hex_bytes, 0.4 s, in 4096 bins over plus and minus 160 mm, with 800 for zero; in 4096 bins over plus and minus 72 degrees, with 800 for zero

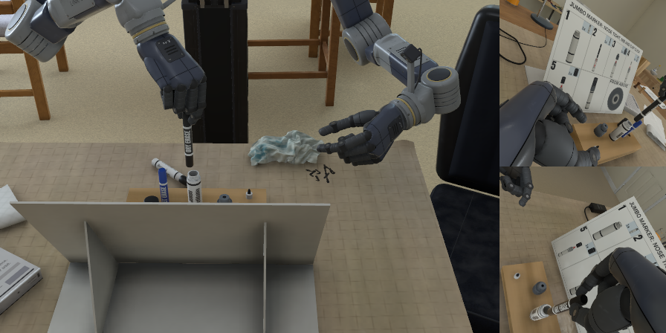R -107 588 923, 0 100 1, 70 1 -71, 2, tips 15 35 123, 16 59 124, 7 45 63, -10 43 56, -22 42 51. L 131 662 957, -94 31 13, 14 0 99, 22, tips 15 -21 124, 15 -72 126, 6 -44 74, -10 -40 66, -21 -39 60. Base. Camera 1691, 0 60 80, 100 1 0

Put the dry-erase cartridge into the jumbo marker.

81E82786A800800800FFF800800800800800800800800800800800800800800800800800800800800800C5B800800800800800800800800800800800800800800800800800800
